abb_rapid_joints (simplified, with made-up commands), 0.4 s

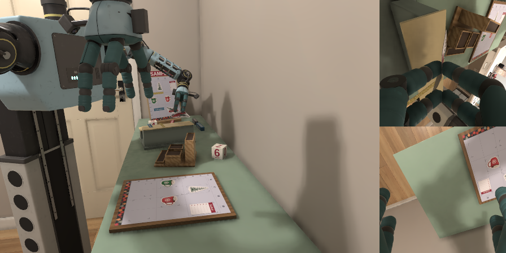R joints -19 125 30 116 123 -82 -51, 400 -281 323, 0 0 -100, 0 100 0, 112, tips 19 -66 131, 19 66 131, -19 66 131, -19 -66 131. L joints 47 109 -82 92 -28 79 -105, 271 455 155, 6 -75 -66, 40 -59 70, 0, tips 18 5 130, 19 -6 131, -19 -6 129, -19 5 129. Torso joints 729. Base. Camera 597 -616 367, -24 94 -26, 97 24 -3
T_ROB_R: MoveAbsJ [-18.8,124.8,30.5,116.1,122.7,-82.4,-51.2], v10, fine, tool0;
T_ROB_R: g_MoveTo 111.7;
T_ROB_R: Set_thumb [18.6,-65.8,131.2];
T_ROB_R: Set_index [18.6,65.7,131.2];
T_ROB_R: Set_middle [-18.6,65.7,131.2];
T_ROB_R: Set_ring [-18.6,-65.7,131.2];
T_ROB_L: MoveAbsJ [46.7,109.1,-82.3,92.1,-28.5,78.9,-104.6], v10, fine, tool0;
T_ROB_L: g_MoveTo 0.0;
T_ROB_L: Set_thumb [18.3,4.7,129.8];
T_ROB_L: Set_index [18.6,-6.5,131.4];
T_ROB_L: Set_middle [-18.6,-6.1,129.0];
T_ROB_L: Set_ring [-18.6,5.2,129.0];
Set_torso [729.0];
Set_base [0.0,0.0,0.0];

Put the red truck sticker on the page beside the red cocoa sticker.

T_ROB_R: MoveAbsJ [-18.8,124.8,30.6,115.9,122.9,-82.5,-51.2], v10, fine, tool0;
T_ROB_L: MoveAbsJ [46.9,110.3,-65.7,110.5,-38.1,67.1,-67.6], v300, fine, tool0;
T_ROB_L: Set_thumb [18.2,-2.1,126.4];
T_ROB_L: Set_index [18.6,10.2,123.2];
T_ROB_L: Set_middle [-18.6,5.6,124.1];
T_ROB_L: Set_ring [-18.6,-6.2,124.0];
Set_torso [727.8];
Set_base [-0.2,0.1,0.0];
